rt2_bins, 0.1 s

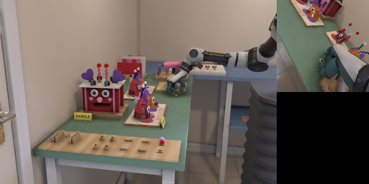R 455 -473 4, -1 0 -100, 87 49 0, 4, tips 18 33 106, 18 60 107, 6 44 67, -10 42 59, -21 40 54. Base. Camera 358 1030 434, 18 -95 -27, -98 -19 0

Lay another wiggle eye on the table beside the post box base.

0 128 128 127 128 128 128 254 128 128 128 128 128 128 128 128 128 128 128 128 128 128 128 128 128 128
